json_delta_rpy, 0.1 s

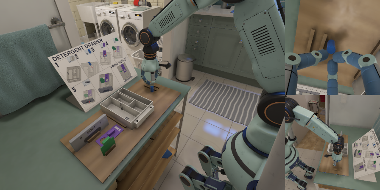R 468 84 868, -1 0 -100, -3 100 0, 7, tips 0 -17 143, 8 5 141, -8 5 141. Base. Camera -15 532 1327, 60 -48 -63, -65 -76 -5

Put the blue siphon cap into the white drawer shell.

{"arm": {"grip": 0.20, "thumb": {"thumb_x": 0.0, "thumb_y": 0.9, "thumb_z": 0.3}, "index": {"index_x": 1.8, "index_y": 1.2, "index_z": 0.2}, "middle": {"middle_x": -1.6, "middle_y": 0.8, "middle_z": 0.4}}}
